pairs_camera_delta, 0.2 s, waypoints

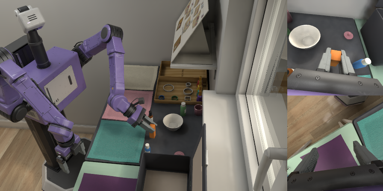R -290 272 1152, 7 75 66, 49 -60 63, 94. L 43 154 1312, 78 60 17, -33 63 -70, 25. Base. Camera 1829, -7 -75 -66

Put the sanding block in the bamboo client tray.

R: position x=+0 y=+0 z=+0 | L: position x=+7 y=-32 z=-8 rotation rx=+0.0 ry=-0.3 rz=-0.4 grip=-3 | base forward=+0 left=+0 turn_left=+0.0
